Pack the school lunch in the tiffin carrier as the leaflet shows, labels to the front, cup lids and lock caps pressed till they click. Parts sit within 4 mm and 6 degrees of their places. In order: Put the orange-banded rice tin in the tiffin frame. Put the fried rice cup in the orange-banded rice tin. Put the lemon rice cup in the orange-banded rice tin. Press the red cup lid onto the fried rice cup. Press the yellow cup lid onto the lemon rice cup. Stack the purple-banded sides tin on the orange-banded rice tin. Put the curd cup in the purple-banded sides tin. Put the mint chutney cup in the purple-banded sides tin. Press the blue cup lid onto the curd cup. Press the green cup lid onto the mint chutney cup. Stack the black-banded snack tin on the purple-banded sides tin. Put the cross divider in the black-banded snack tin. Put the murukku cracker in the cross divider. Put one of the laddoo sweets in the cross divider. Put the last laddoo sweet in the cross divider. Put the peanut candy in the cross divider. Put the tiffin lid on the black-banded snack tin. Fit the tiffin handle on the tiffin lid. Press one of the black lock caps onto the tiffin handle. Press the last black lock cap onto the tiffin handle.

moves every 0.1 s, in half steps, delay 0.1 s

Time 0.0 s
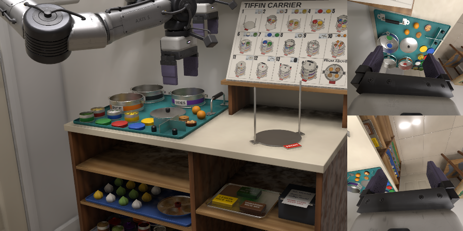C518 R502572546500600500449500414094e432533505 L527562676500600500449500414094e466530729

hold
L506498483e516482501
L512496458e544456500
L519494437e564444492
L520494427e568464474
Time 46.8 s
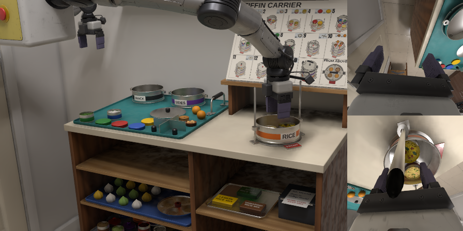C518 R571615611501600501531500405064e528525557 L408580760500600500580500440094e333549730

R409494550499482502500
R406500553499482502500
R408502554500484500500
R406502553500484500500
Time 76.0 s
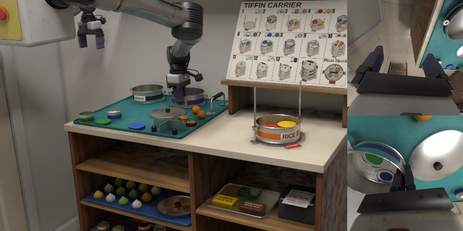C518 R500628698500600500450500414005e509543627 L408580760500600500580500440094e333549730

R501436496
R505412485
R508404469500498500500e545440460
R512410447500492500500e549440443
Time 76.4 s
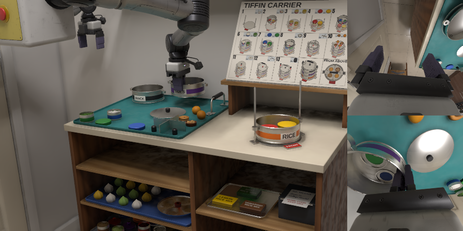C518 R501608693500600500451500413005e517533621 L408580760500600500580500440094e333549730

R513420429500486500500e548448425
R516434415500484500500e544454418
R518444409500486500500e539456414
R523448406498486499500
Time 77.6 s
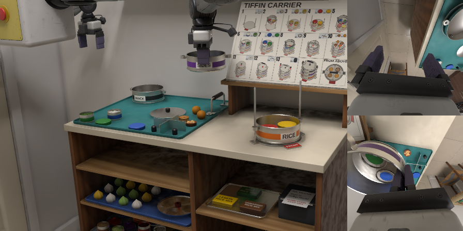C518 R526580638499600500486500401005e530512559 L408580760500600500580500440094e333549730

R577484422501480498500e482492422
R578486425501480498500
R579486427500480500500
R579486429498482499500
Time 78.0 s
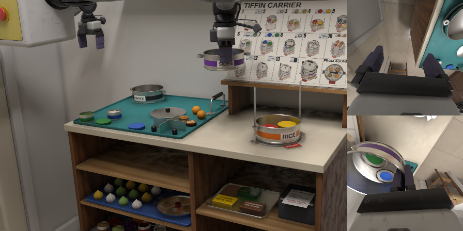C518 R545576620499600500504500400005e526511544 L408580760500600500580500440094e333549730

R579486427499482497500
R581488428501480498500
R581488428500480500500
R579488427500482500500
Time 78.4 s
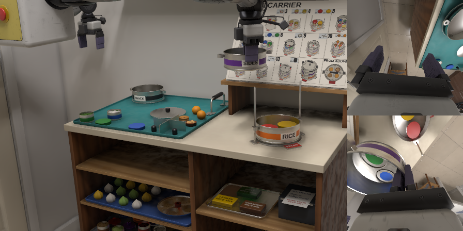C518 R561574606500600500517500401005e522511536 L408580760500600500580500440094e333549730

R579490427501482498500
R575504432501480498500
R569524439500480500500
R551554456500486500500
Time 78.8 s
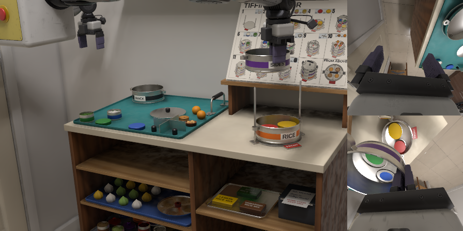C518 R577575591499600500531500405005e521512534 L408580760500600500580500440094e333549730

R532574475
R514568490e512508521
R503548499e508502515
R499526502
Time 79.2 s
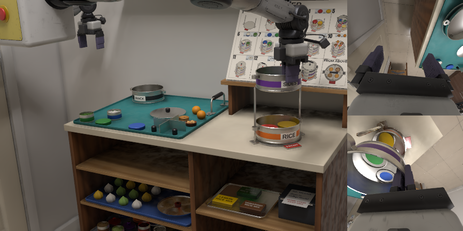C518 R581589587500600500533500406005e523513538 L408580760500600500580500440094e333549730

R500514500
hold
hold
hold
R499506502
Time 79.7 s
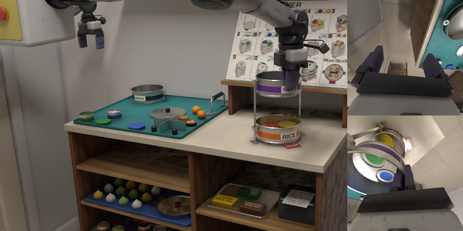C518 R582591587500600500533500406005e524514538 L408580760500600500580500440094e333549730

R499514502
R499516502
R500516500
R500518500
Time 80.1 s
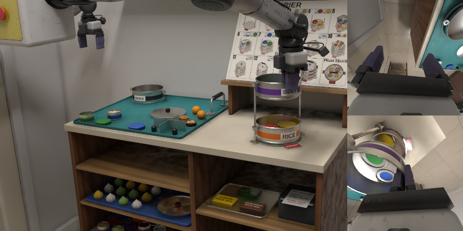C518 R581594587500600500533500406005e524515539 L408580760500600500580500440094e333549730

R500522500
R500538500
R500554500
R500560500
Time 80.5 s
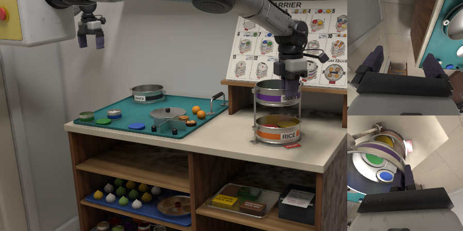C518 R581603587500600500533500406005e525517543 L408580760500600500580500440094e333549730

R500558500
R500546500
R500530500
R502518501
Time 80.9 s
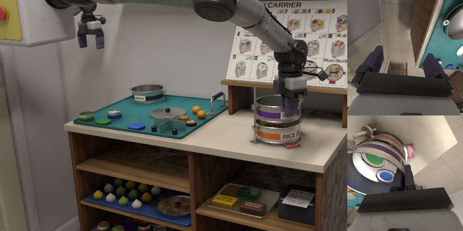C518 R581613587500600500533500406005e526522547 L408580760500600500580500440094e333549730

R500514500
R500508500
hold
hold
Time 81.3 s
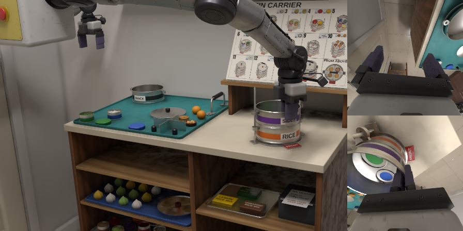C518 R581615587500600500533500406005e526523548 L408580760500600500580500440094e333549730

R500502500500500500515
hold
hold
hold
R499496502
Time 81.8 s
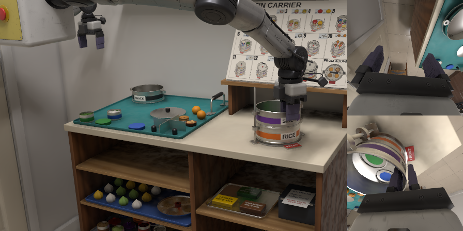C518 R581615587500600500533500406020e526523548 L408580760500600500580500440094e333549730

R498470506
R494446513500500500504
R482442536e497470484
R468452565500500500505e502476501
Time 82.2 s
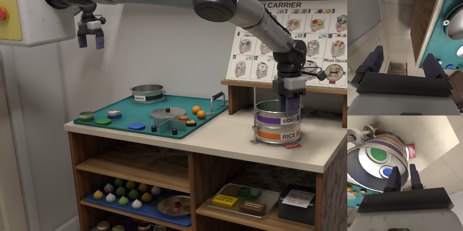C518 R579606591500600500533500406024e526518545 L408580760500600500580500440094e333549730

R459464585e507484517
R454474594500498500505
R453478596
R449478595500498500505
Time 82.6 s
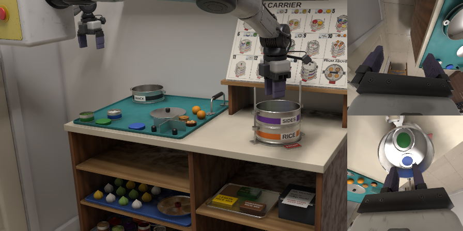C518 R571600608501600500534500406034e528516551 L408580760500600500580500440094e333549730

R442480592
R436484590499498502505
R428490583e509496543
R420494576e508494545
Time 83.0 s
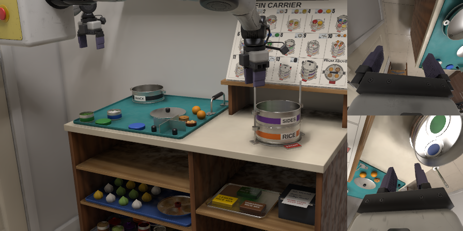C518 R558596628500600500535500406044e530516561 L408580760500600500580500440094e333549730

R414498566500498500500
R409502562502498501505
R405508557502498501500
R403510550500498500500e502508549
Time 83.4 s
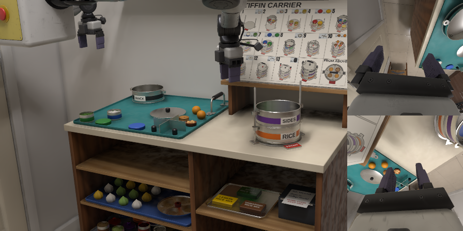C518 R538596643500600500536500407049e531517570 L408580760500600500580500440094e333549730

R401514545500498500500e501506553
R398516540500498500505e499510552
R397518535499498502500e497516552
R397516535e495516559
